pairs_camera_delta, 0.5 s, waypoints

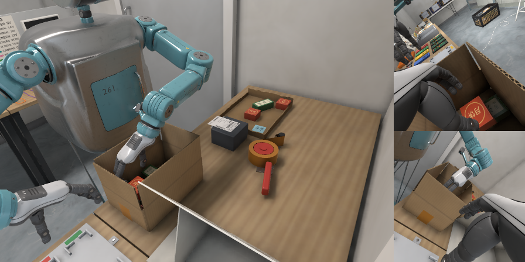R -274 187 534, 17 71 68, 66 -60 46, 96, tips 15 -12 123, 21 106 124, 4 106 125. L -194 122 741, -8 75 65, 60 -49 63, 64, tips 15 -7 124, 21 -86 125, 4 -86 125. Base. Camera 645, -6 -82 -57

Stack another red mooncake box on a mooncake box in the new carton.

R: position x=+0 y=+0 z=+0 thumb thumb_x=+0 thumb_y=+0 thumb_z=+0 index index_x=+0 index_y=+0 index_z=+0 middle middle_x=+0 middle_y=+0 middle_z=+0 | L: position x=+73 y=-80 z=-79 rotation rx=-6.7 ry=-12.7 rz=-0.8 grip=+1 thumb thumb_x=+0 thumb_y=+0 thumb_z=+0 index index_x=+0 index_y=+0 index_z=+0 middle middle_x=+0 middle_y=+0 middle_z=+0 | base forward=+0 left=+0 turn_left=+0.0
